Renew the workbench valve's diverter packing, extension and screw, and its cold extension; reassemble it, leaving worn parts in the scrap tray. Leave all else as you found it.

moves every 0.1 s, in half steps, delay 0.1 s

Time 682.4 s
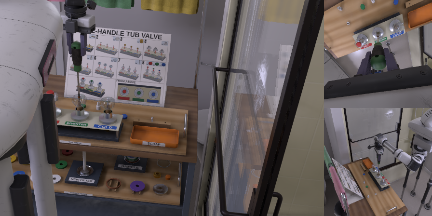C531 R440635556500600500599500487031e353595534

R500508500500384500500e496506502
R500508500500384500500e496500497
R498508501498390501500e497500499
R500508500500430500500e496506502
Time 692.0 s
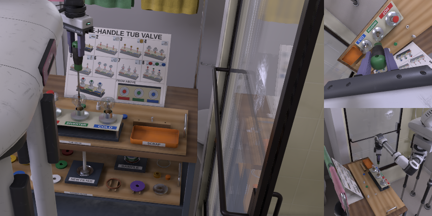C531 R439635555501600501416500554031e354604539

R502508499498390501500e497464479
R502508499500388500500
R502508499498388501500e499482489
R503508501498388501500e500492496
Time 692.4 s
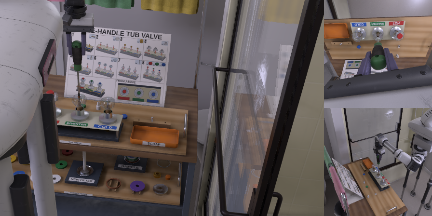C531 R440635555500600501405500469031e353595534

R503508501498386501500e497500499
R500508500500386500500e498504501
R500508500500388500500e496506502
R501508502499388498500e499506503
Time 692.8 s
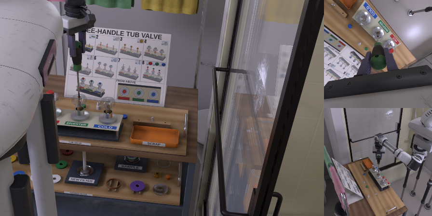C531 R440635555500600501450501413031e354594533

R501508502500388500500e499506503
R501508502500388500500e499500498
R501508502500386500500e498504501
R501508502500386500500e498510505
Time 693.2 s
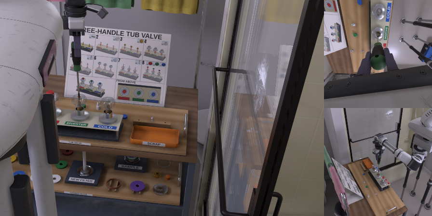C531 R440635555500600500530500405031e354594533

R501508502500388500500e498502501
R499508503500388500500e496504502
R498508501500386500500e496500497
R498508501500386500500e497502499
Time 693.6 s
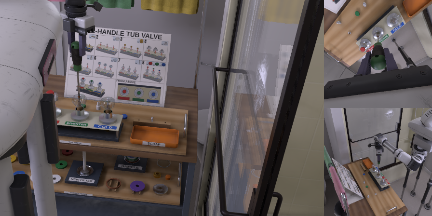C531 R440635556500600500595500467031e353594533

R500508500500388500500e498512505
R500508500500388500500e498504501
R500508500500388500500e497500499
R498508501500388500500e498496496
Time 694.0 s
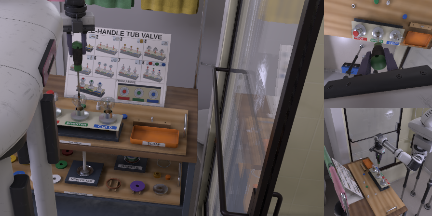C531 R440635555500600500592500538031e353595533

R498508501500388500500e499506503
R498506501498392501500e498496496
R500500500498416501500
R500490500500444500500
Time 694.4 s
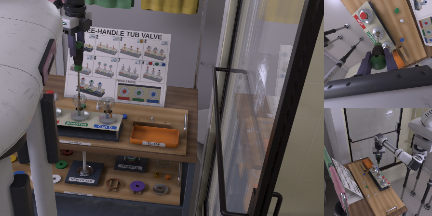C531 R439635556500600500533500594031e353592532

R501480497500464500500
R499474498500472500500
R500482500500484500500e505490496
R500494500500494500500
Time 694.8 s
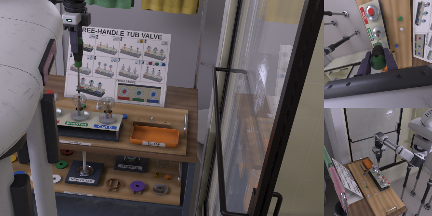C531 R439631555501600500513500599031e353588529

hold
hold
R504500500500522500500
R506498499500548500500
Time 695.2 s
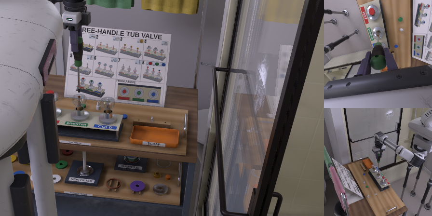C531 R439631555500600500513500599031e353588529

R511498499500570500500
R513498498500582500500
R513500500500588500500e518544536
R513500500500590500500
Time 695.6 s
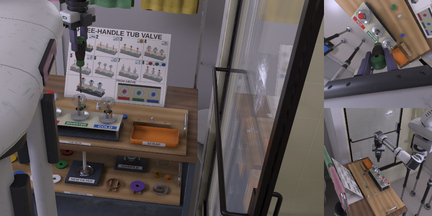C531 R442630555500600500562500578031e356593534

R515498499499592498500
R514498497499592498500e516520519
R513498498500592500500e513506509
R513500498500592500500e511496504
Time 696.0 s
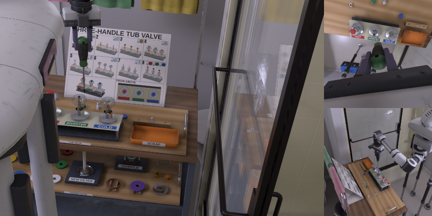C531 R445630555500600500598500521031e359601540

R513500500500592500500e512498505
R515498499499592498500e514508511
R514498497499592498500e512502505
R513498498500592500500e512500505
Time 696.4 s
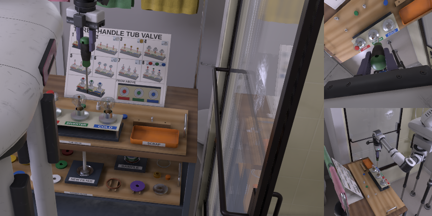C531 R448630555500600500589499454031e362601542

R513498498500592500500e510494502
R515498499499592498500e512504507
R515498499499592498500e512502505
R513498498500592500500e514502506
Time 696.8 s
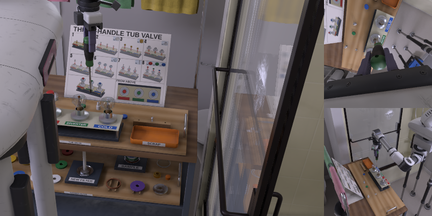C531 R451630554501600500531499405031e366601543

R513498498500590500500e512492501
R514498497500592500500e511498504
R513498500500592500500e514502506
R513500500499592498500e513500505
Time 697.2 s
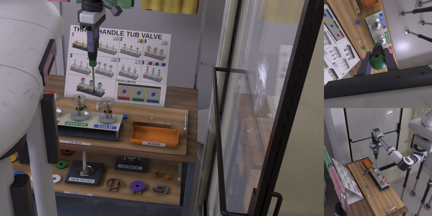C531 R454629554500600500472500404031e368601544

R513500500499592498500e512506507
R514498497500592500500e513496503
R514498497500592500500e513500505
R514498497500592500500e512494501
